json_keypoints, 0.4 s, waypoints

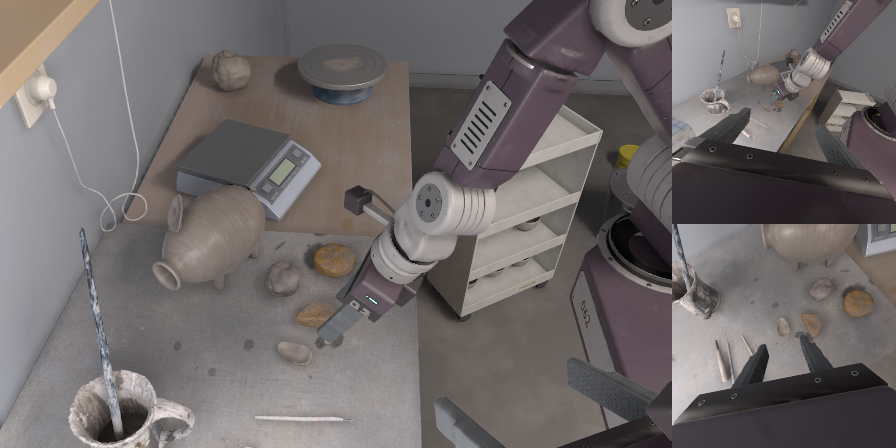R 453 -150 123, 46 -15 -88, -31 -95 0, 54. L 297 107 340, 38 -78 -50, -91 -41 -5, 110. Camera 421 390 758, 5 -75 -66, -100 -7 1
{"right": {"points": [398.4, -131.7, 228.6, 464.9, -114.4, 123.4, 441.8, -185.1, 123.5]}, "left": {"points": [251.7, 201.0, 399.5, 238.2, 80.6, 336.8, 356.4, 134.3, 342.8]}}

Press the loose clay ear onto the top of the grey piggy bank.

{"right": {"points": [413.1, -133.7, 198.8, 481.3, -118.3, 94.4, 457.3, -188.6, 94.8]}, "left": {"points": [251.4, 201.7, 399.4, 237.9, 81.2, 336.7, 356.1, 135.0, 342.8]}}
